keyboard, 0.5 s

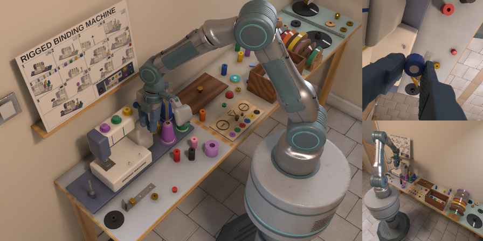R -103 1092 964, -6 99 -13, 79 -3 -61, 25. Base. Camera 1341, 0 74 68, 100 0 0

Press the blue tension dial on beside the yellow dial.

> a49 r37 w79 e35 x12
